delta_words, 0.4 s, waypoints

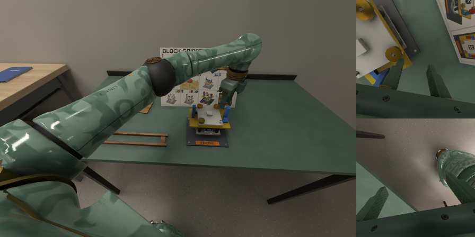R 438 250 -8, 0 100 1, -52 0 -85, 110. L 208 327 415, 0 100 1, 71 -1 71, 44. Base. Head 29 46. Camera 446, 0 72 70, 100 0 0

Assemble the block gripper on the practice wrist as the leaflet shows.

R left 1 up 1 tipaway 0 L left 22 up 1 near 18 tipnear 1 open 2 B499500500 E500500
